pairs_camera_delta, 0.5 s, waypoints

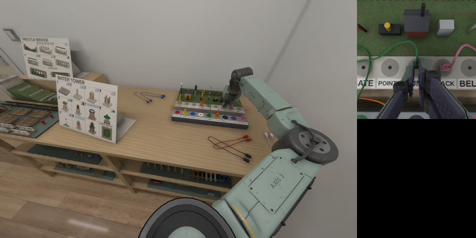R 304 -102 769, 7 38 92, 99 12 -12, 6. Base. Camera 532, 0 -73 -68

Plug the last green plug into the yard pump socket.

position x=+0 y=+13 z=+12 rotation rx=+0.4 ry=+0.1 rz=-0.1 grip=+2 | base forward=+0 left=+0 turn_left=+0.0
